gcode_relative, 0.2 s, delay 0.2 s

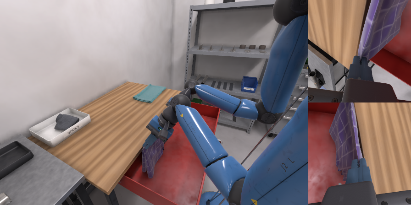R 451 -102 918, 41 59 -70, 86 0 51, 3. L 451 67 918, 48 36 -80, -86 0 -51, 3. Base. Camera 212 407 1361, 43 -75 -50, -88 -48 -4

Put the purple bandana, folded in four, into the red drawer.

T1 G91 G1 X-23.9 Y0.5 Z-22.4 A0.0 B3.8 C-0.1 S2.2
T2 G91 G1 X-24.2 Y0.0 Z-22.6 A0.0 B3.7 C-0.1 S1.5
